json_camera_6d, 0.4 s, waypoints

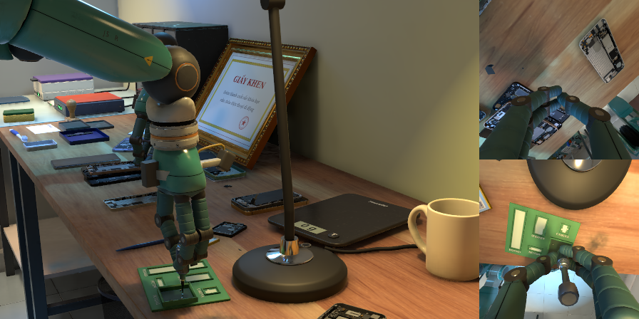R -76 124 860, 3 97 24, 57 18 -80, 3, tips 0 -9 145, 12 9 146, -12 13 145. L -206 0 1389, -18 98 1, -34 -5 -94, 0, tips 0 6 145, 12 -4 146, -12 -3 146. Base. Camera 391, -2 -97 -25
{"right": {"position": [-0.076, 0.124, 0.860], "rotation": [0.820, -0.167, 0.548, 0.572, 0.182, -0.800], "gripper": 0.003, "thumb": [0.000, -0.009, 0.145], "index": [0.012, 0.009, 0.146], "middle": [-0.012, 0.013, 0.145]}, "left": {"position": [-0.206, 0.000, 1.389], "rotation": [0.922, 0.174, -0.345, -0.341, -0.052, -0.939], "gripper": 0.000, "thumb": [0.000, 0.006, 0.145], "index": [0.012, -0.004, 0.146], "middle": [-0.012, -0.003, 0.146]}, "base": [0.000, 0.000, 0.000]}

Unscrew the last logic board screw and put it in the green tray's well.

{"right": {"position": [-0.072, 0.123, 0.862], "rotation": [0.820, -0.167, 0.548, 0.572, 0.182, -0.800], "gripper": 0.000, "thumb": [0.000, 0.005, 0.138], "index": [0.012, 0.004, 0.144], "middle": [-0.012, -0.004, 0.137]}, "left": {"position": [-0.206, 0.000, 1.389], "rotation": [0.922, 0.174, -0.345, -0.341, -0.052, -0.939], "gripper": 0.000, "thumb": [0.000, 0.004, 0.144], "index": [0.012, -0.002, 0.145], "middle": [-0.012, -0.002, 0.146]}, "base": [0.000, 0.000, 0.000]}
